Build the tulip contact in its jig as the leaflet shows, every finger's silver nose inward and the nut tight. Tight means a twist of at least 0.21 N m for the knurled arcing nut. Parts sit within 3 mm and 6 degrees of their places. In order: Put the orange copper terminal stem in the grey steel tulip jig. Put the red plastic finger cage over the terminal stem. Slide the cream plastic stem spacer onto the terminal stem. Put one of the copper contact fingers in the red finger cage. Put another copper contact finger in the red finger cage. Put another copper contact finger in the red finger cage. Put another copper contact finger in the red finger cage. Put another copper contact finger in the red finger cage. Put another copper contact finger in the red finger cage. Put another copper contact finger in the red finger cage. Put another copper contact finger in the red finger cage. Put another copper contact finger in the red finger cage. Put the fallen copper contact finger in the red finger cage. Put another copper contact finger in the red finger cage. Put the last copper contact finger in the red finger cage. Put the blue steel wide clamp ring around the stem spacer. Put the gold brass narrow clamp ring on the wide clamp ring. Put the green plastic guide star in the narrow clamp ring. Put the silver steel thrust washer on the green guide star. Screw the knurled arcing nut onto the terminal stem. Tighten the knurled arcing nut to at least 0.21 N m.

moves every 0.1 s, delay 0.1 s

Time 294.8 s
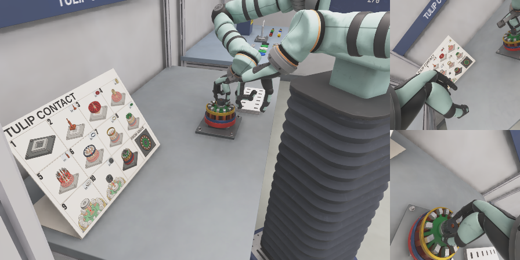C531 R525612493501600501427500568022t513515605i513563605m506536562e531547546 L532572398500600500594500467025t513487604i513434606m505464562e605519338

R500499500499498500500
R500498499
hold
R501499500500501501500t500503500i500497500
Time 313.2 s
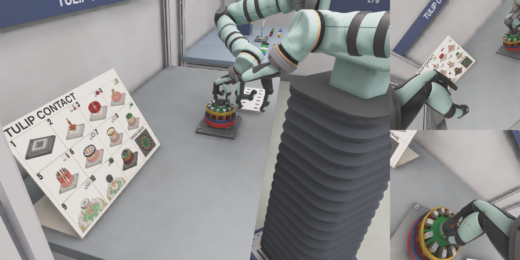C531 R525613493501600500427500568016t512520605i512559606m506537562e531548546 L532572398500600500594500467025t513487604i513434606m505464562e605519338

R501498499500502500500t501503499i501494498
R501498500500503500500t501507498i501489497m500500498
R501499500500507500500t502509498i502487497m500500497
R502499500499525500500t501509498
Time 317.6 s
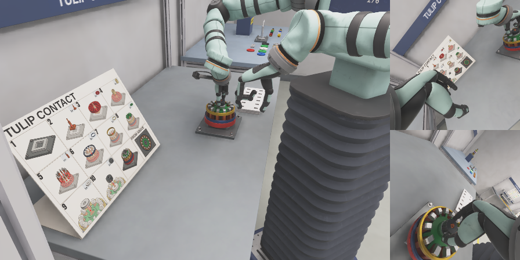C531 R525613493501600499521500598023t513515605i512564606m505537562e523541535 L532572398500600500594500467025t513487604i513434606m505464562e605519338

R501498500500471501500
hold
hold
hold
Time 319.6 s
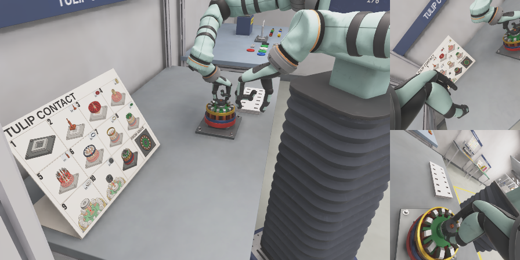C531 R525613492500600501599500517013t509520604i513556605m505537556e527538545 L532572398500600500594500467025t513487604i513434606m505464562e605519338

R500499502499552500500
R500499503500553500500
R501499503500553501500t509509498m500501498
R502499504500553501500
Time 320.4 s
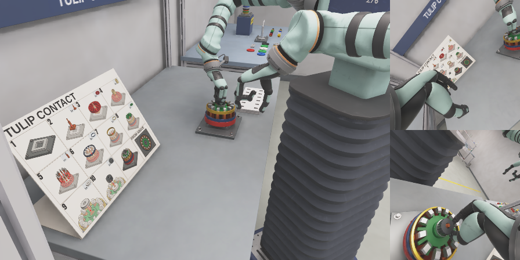C531 R523613491500600501527500404001t504530602i513549604m505538553e543528567 L531572398500600500594500467025t513487604i513434606m505464562e605519337

R506500502500501500500i501492498
R506500502t510505500
Ri502491497
R502498501500500500500
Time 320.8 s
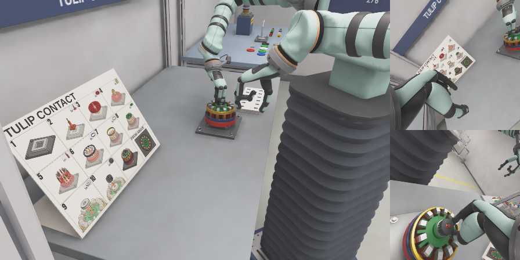C531 R523613491501600500525500403001t503530602i513549605m505538553e543528567 L531573398500600500594500467025t513487604i513434606m505464562e605519337

hold
hold
hold
R507499503501498501500t508505499i501491497
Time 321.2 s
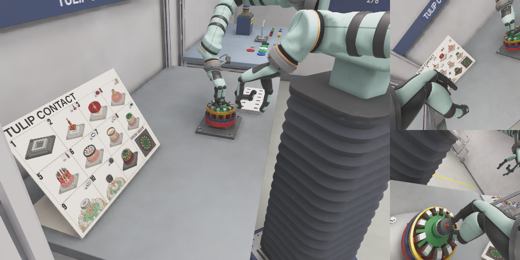C531 R523613491501600500524500403000t505530602i514548605m505538553e543528567 L531572398500600500594500467025t513487604i513434606m505464562e605519338

R509500504501494501500t508501500i500495498m500500501
R509500504500485500500t508493502i499505500m500499504
R508500504500475500500t507486502i499514500m500500506
R508500504499464502500t507485502i499515500m500499508
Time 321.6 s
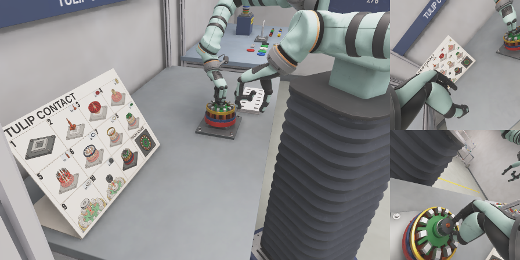C531 R524613491500600500543500410009t505524603i513555605m506537556e542530565 L531573398500600500594500467025t513487604i513434606m505464562e605519337

R507500503497456504500t510487501i500513500
R504499502493454507500i500506500m500499504
R502499502488454508500t502498500i500501500
R501500503481457508500t499501500
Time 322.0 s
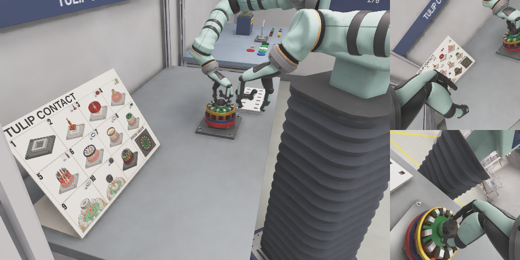C531 R525613493494599486590499456027t514512604i513566605m506536562e538536561 L532572398500600500594500467025t513487604i513434606m505464562e605519338

R500500504475461507500e503508501
R500501505469465504500
R500502506467469501500
R499502504468475498500
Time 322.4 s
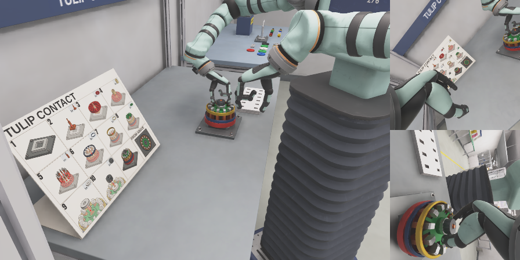C531 R525614493506582443600499509024t513514604i513565605m506536562e540542561 L532572398500600500594500467025t513487604i513434606m505464562e605519338

R499501502473481496500e503526491
R500500501484489497500
R501500500
hold
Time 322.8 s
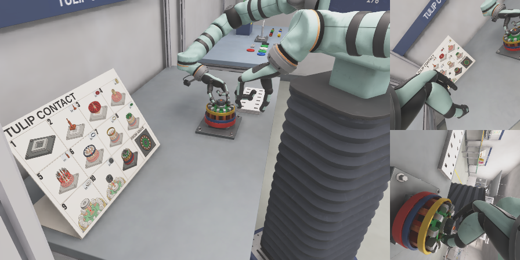C531 R524614494521564426596500528024t513514604i513565605m506536562e541549559 L531572398500600500594500467025t513487604i513434606m505464562e605519338

hold
hold
hold
R501498500t500505500i500496500e502504500
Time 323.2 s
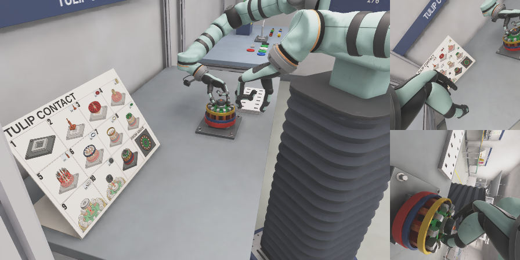C531 R525614493521564426596500528024t513514604i513565605m506536562e541549559 L532572398500600500594500467025t513487604i513434606m505464562e605519338

Re503505500
R502498500500501500500i500496500
Rt500504500i500496500e503504501
R502498500500501500500t500504500i500496500
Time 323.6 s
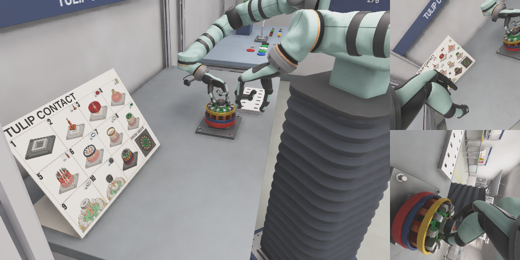C531 R525614494521564426596500527018t513518604i513560605m506536562e542551559 L531572398500600500594500467025t513487604i513434606m505464562e605519338

Ri500496500
R501499500500501500500t500499500i500496500
Rt500507499i501495499
R502498499500501500500t502521494i503481494m500500498
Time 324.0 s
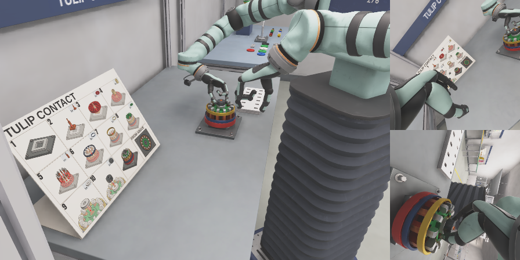C531 R525614494520564426597500526016t513518605i513558605m506536562e543551560 L532572398500600500594500467025t513487604i513434606m505464562e605519338

Rt504534486i505470486m500500497e504505501
R501499500500501500500t504536484i505468484
R502499500500503500500t504536484i505467484m500500497e507505503
R503498500500514501500m500500497e516503513
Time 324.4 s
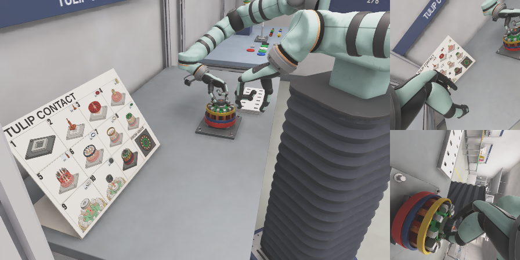C531 R525614494518564426597499523013t512521604i514556605m506536559e545553560 L531572398500600500594500467025t513487604i513434606m505464562e605519338

R505498500500526501500t505536483i505468484e530505523
R506498501500531500500m500500497e536504526
R506498502500532500500
R506498501500533501500
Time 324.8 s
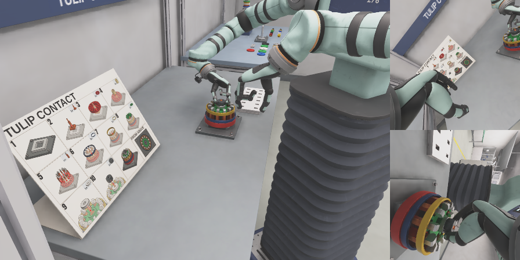C531 R525614493486565425598499481012t510521604i513555604m506536556e559554570 L531572398500600500594500467025t513487604i513434606m505464562e605519337

R506498500500533501500t508536483i505470485m500500498
R506498500500532501500
R506497500499530501500
R505497501499519501500
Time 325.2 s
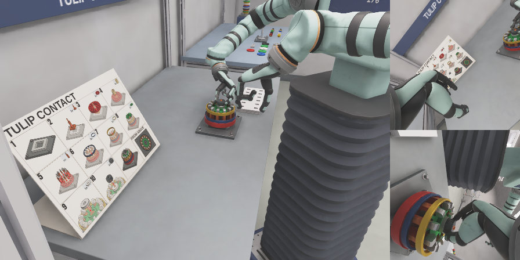C531 R525614493453565440579500438013t510520605i514555604m506536554e573552578 L531572398500600500594500467025t513487604i513434606m505464562e605519338

Rt510537482m500501499
R502498500500502500500
hold
hold
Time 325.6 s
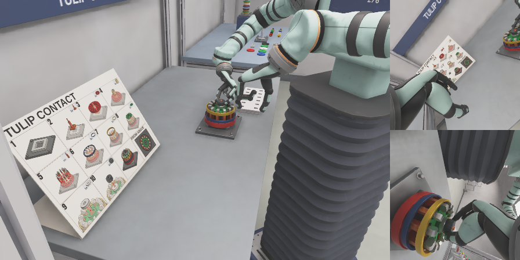C531 R526614493450565443575500434013t510521605i514555604m506537553e575552578 L531572398500600500594500467025t513487604i513434606m505464562e605519338

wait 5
Rt509531487i503475489
Rt504512497i501490497
Rt500499500i500501500
Rt500499500
Rt500499500i500502500
Rt500499500i500502500
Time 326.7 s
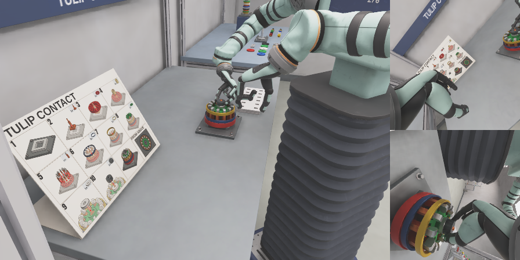C531 R526614493449565443575500433017t510518605i514557605m506537553e575552579 L532572398500600500594500467025t513487604i513434606m505464562e605519338

Rt501495499i500505500m500500501
Rt502492499i499509500m500499505
Rt502494500i499508501m500500505
Rt502498500i499504500m500500505
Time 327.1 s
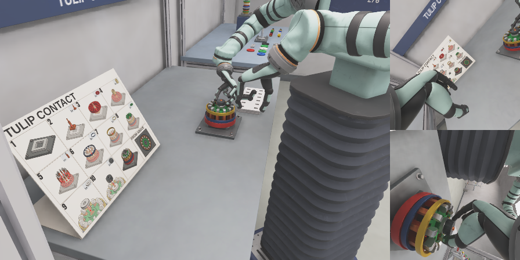C531 R526614493449565443574500433027t511512604i514565605m506537557e575552579 L531572398500600500594500467025t513487604i513434606m505464562e605519338

Ri499500500m500500505
Rt501502500
hold
hold
R501486500m500500501e496488504
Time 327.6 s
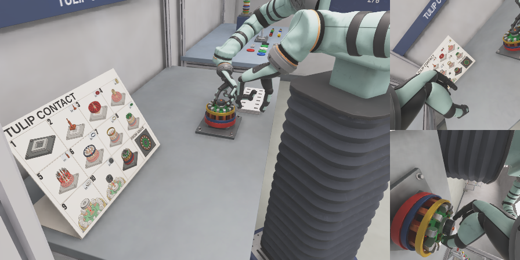C531 R526614493449565443574500433026t513513604i513565605m506536561e575552579 L532572398500600500594500467025t513487604i513434606m505464562e605519338

R500472500501499499500e490476506
R495460500508493493500e469457502
R489451500517489487500e450442492
R480455498524494481500
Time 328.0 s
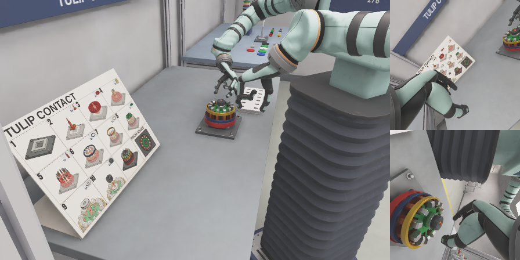C531 R524601493458573446579500438026t513513604i513565605m506536562e563534579 L532572398500600499594500467025t513487604i513434606m505464562e605519338

R474463497528501478500
R476469500523506483500
R482476503515508490500
R492486503507506495500
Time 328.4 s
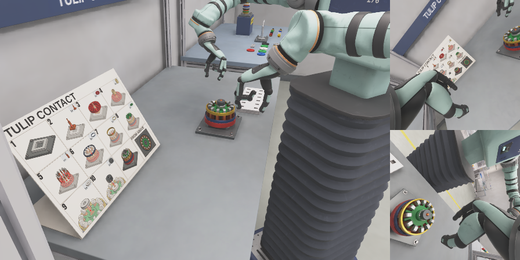C531 R514586494481595477577500436026t513513604i513565605m506536562e547524571 L531573398500600500594500467025t513487604i513434606m505464562e605519338

hold
Ri500501500
R501499500500500500500
hold
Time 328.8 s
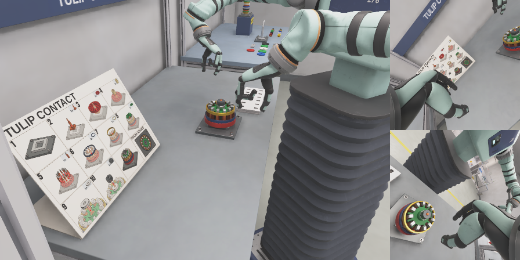C531 R513585495483597481574500433026t513513604i513565605m506536562e547524570 L532572398500600499594500467025t513487604i513434606m505464562e605519338

hold
R502498499
hold
hold
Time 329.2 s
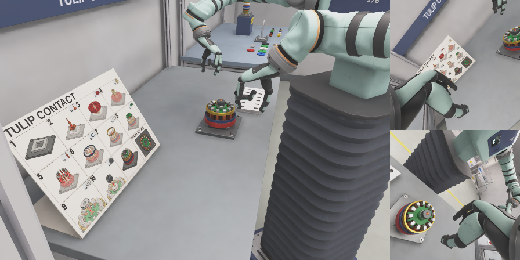C531 R513585495483597481574500433026t513513604i513566605m506536562e547524570 L531572398500600500594500467025t513487604i513434606m505464562e605519338

hold
hold
hold
hold
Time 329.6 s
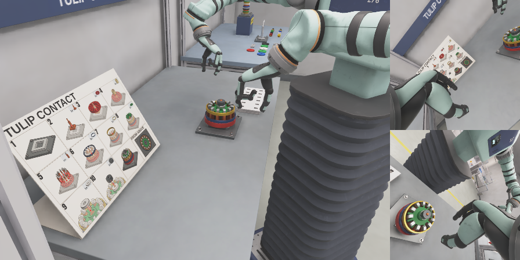C531 R513585495483597481574500433026t513513604i513566605m506536562e547524570 L532572398500600500594500467025t513487604i513434606m505464562e605519338

hold
hold
hold
hold
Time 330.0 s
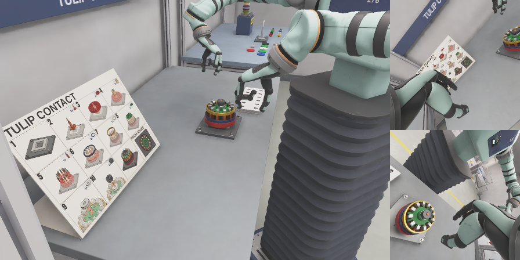C531 R513585495483597481574500433026t513513604i513566605m506536562e547524570 L531572398500600500594500467025t513487604i513434606m505464562e605519338

hold
hold
hold
hold
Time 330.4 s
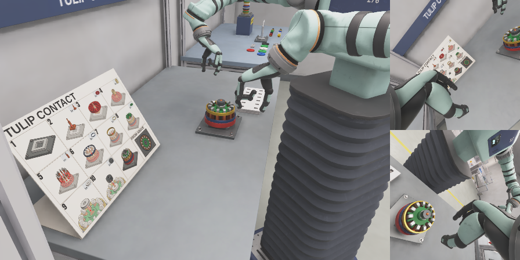C531 R513585495483597481574500433026t513513604i513566605m506536562e547524570 L532572398500600500594500467025t513487604i513434606m505464562e605519338

done
